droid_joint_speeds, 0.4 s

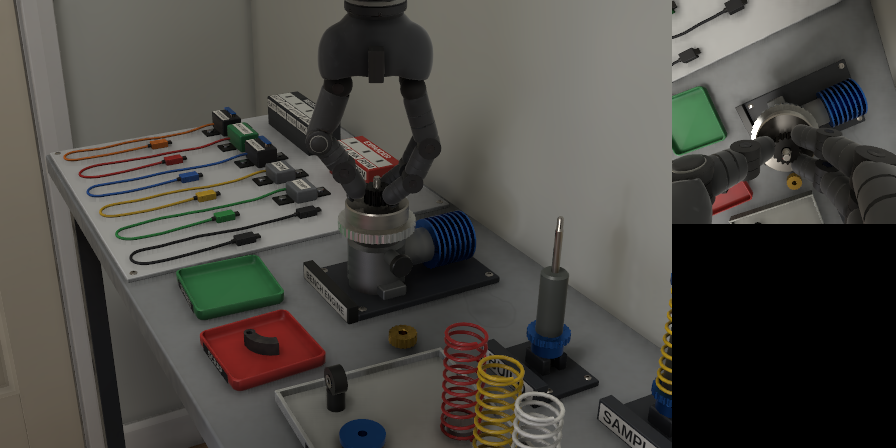R joints 148 -12 -124 102 -29 45 -139, 569 283 126, 0 0 -100, 99 -14 0, 14, tips 0 -20 176, 15 16 177, -15 18 177. Torso joints 453. Camera 421 -615 529, 11 89 -45, 99 -12 -1

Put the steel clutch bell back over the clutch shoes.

[0.04, 0.02, 0.01, -0.02, -0.01, 0.07, -0.03, 0.84, 0.000, -0.026, 0.004, 0.000, 0.024, 0.003, 0.000, 0.022, 0.003, 0.000]
